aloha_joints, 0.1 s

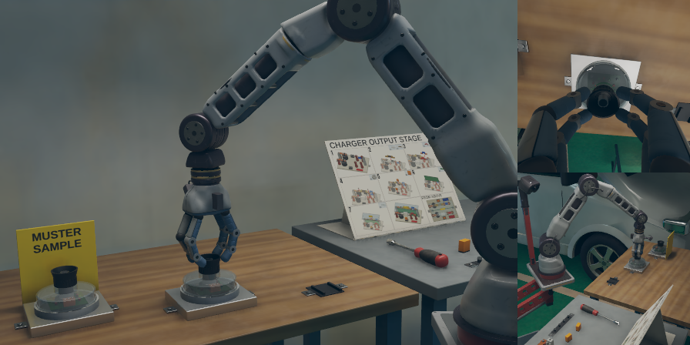R joints 19 30 100 0 51 122, 822 -182 100, 0 0 -100, -77 -63 0, 37, tips 19 -27 146, 18 26 146, -18 25 146, -18 -26 146. Torso joints 383. Base. Camera 619 946 455, 9 -98 -16, -100 -8 -2
[0.332, 0.523, 1.739, 0.002, 0.884, 2.122, 0.29, 0.019, -0.027, 0.146, 0.018, 0.026, 0.146, -0.018, 0.025, 0.146, -0.018, -0.026, 0.146, 0.383, 0.000, 0.000, 0.000]

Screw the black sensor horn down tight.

[0.333, 0.463, 1.722, 0.003, 0.962, 2.121, 0.48, 0.018, -0.043, 0.146, 0.018, 0.038, 0.146, -0.018, 0.040, 0.146, -0.018, -0.045, 0.146, 0.383, 0.000, 0.000, 0.000]
